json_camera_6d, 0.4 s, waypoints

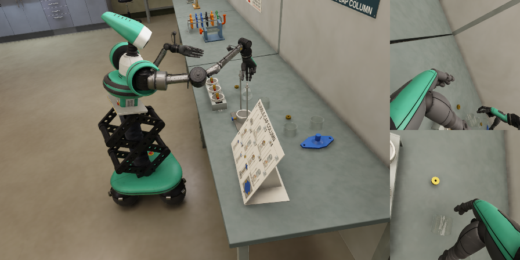R 307 -310 1760, -5 98 17, 48 -13 87, 96, tips 15 -10 124, 24 103 125, 6 103 125, -10 40 66, -22 39 60. L 9 -559 2044, 65 35 -67, -74 7 -67, 96, tips 15 12 123, 21 -106 124, 4 -106 125, -13 -107 122, -28 -104 102. Base. Camera 1740, -11 -81 -58
{"right": {"position": [0.307, -0.310, 1.760], "rotation": [-0.876, -0.125, 0.467, 0.481, -0.125, 0.868], "gripper": 0.096, "thumb": [0.015, -0.010, 0.124], "index": [0.024, 0.103, 0.125], "middle": [0.006, 0.103, 0.125], "ring": [-0.010, 0.040, 0.066], "little": [-0.022, 0.039, 0.060]}, "left": {"position": [0.009, -0.559, 2.044], "rotation": [0.186, -0.934, -0.303, -0.735, 0.072, -0.674], "gripper": 0.096, "thumb": [0.015, 0.012, 0.123], "index": [0.021, -0.106, 0.124], "middle": [0.004, -0.106, 0.125], "ring": [-0.013, -0.107, 0.122], "little": [-0.028, -0.104, 0.102]}, "base": [0.000, 0.000, 0.000]}

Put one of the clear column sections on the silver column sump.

{"right": {"position": [0.314, -0.308, 1.774], "rotation": [-0.639, -0.468, 0.611, 0.748, -0.193, 0.635], "gripper": 0.096, "thumb": [0.015, -0.010, 0.123], "index": [0.024, 0.103, 0.125], "middle": [0.007, 0.104, 0.125], "ring": [-0.010, 0.040, 0.066], "little": [-0.021, 0.039, 0.060]}, "left": {"position": [0.009, -0.559, 2.044], "rotation": [0.186, -0.934, -0.304, -0.735, 0.073, -0.674], "gripper": 0.096, "thumb": [0.015, 0.012, 0.123], "index": [0.021, -0.106, 0.124], "middle": [0.004, -0.106, 0.125], "ring": [-0.013, -0.107, 0.122], "little": [-0.028, -0.104, 0.102]}, "base": [0.000, 0.000, 0.000]}
